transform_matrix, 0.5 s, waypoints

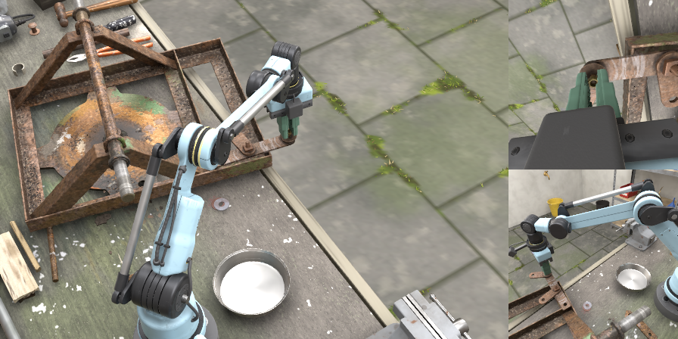R 430 295 86, 0 0 -100, -99 14 0, 12. Camera -148 -683 1299, 29 58 -76, 86 -50 -6
matrix: -0.143 -0.990 -0.002 0.430 -0.990 0.143 -0.001 0.295 0.002 0.002 -1.000 0.086; gripper: 0.012

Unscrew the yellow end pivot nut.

matrix: 0.731 -0.682 0.001 0.430 -0.682 -0.731 -0.002 0.295 0.002 0.001 -1.000 0.086; gripper: 0.000
